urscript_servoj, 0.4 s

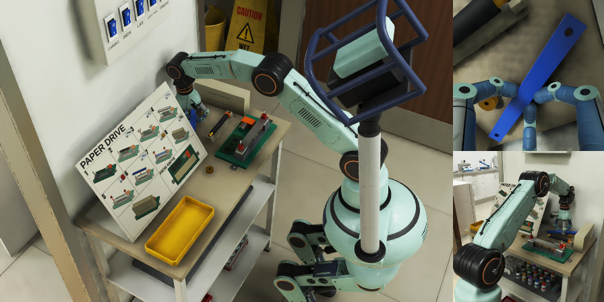R joints 9 40 60 0 74 -30, 583 -104 9, -10 -2 -99, 93 35 -10, 20, tips 0 -23 133, 11 10 130, -12 9 130. Torso joints 143. Base. Camera -7 1120 1272, 24 -65 -72, -94 -34 0
servoj([0.1606, 0.7030, 1.0467, -0.0025, 1.2896, -0.5152])
rq_move(220)
set_thumb([0.000, -0.023, 0.133])
set_index([0.011, 0.010, 0.130])
set_middle([-0.012, 0.009, 0.130])
set_torso([0.143])
set_base([0.000, 0.000, 0.0000])

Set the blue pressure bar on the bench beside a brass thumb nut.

servoj([0.1602, 0.7089, 1.0641, -0.0022, 1.2593, -0.5134])
rq_move(246)
set_thumb([0.000, -0.016, 0.129])
set_index([0.007, 0.004, 0.127])
set_middle([-0.010, 0.005, 0.127])
